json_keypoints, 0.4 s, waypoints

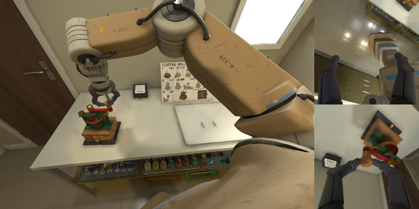R 541 -92 246, 39 -2 -92, 7 100 1, 23, tips 0 -21 145, 0 19 146. L 317 299 438, 0 0 -100, 0 -100 0, 126, tips 0 75 146, 0 -74 147. Base. Head -36 42. Camera 89 -48 586, 60 -44 -67, -58 -81 0
{"right": {"points": [493.3, -89.5, 355.9, 539.0, -113.6, 245.4, 542.0, -70.4, 245.7], "thumb": [0.0, -20.7, 145.0], "index": [0.0, 19.3, 145.8]}, "left": {"points": [316.8, 298.6, 558.5, 316.6, 225.6, 438.5, 316.5, 371.7, 438.5], "thumb": [0.0, 74.5, 146.0], "index": [0.0, -74.0, 146.6]}, "base": [0.0, 0.0, 0.000], "head": [-0.623, 0.729]}

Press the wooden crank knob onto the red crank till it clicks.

{"right": {"points": [493.3, -89.9, 342.0, 539.5, -106.8, 231.6, 541.5, -78.1, 231.8], "thumb": [0.0, 8.0, 130.7], "index": [0.0, -21.5, 121.2]}, "left": {"points": [316.8, 298.8, 558.4, 316.5, 225.7, 438.4, 316.5, 371.8, 438.3]}}
